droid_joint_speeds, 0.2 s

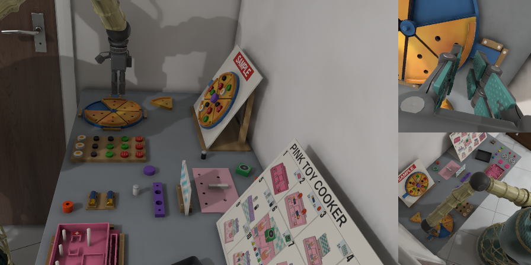R joints 129 -12 37 87 -29 -49 71, 720 201 63, 0 0 -100, 30 96 0, 20. Torso joints 530. Camera 280 -1102 683, 47 73 -50, 87 -48 11

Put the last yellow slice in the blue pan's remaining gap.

[-0.24, 0.14, 0.06, -0.47, -0.19, -0.33, -0.61, 0.79, -0.001]
